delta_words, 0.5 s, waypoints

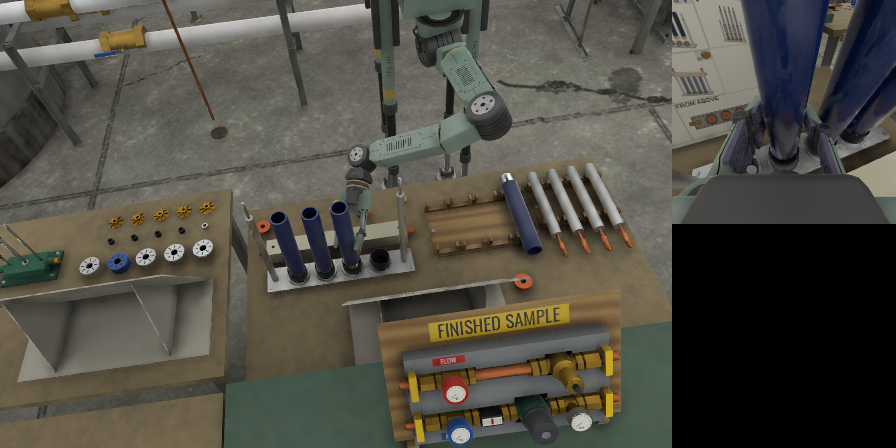R -127 1182 825, -23 37 -90, -97 0 25, 46. Base. Camera 2007, -11 79 60, 99 13 0

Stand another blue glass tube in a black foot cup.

R right 1 down 12 away 4 tipnear 2 tipleft 1 close 10 B500500500
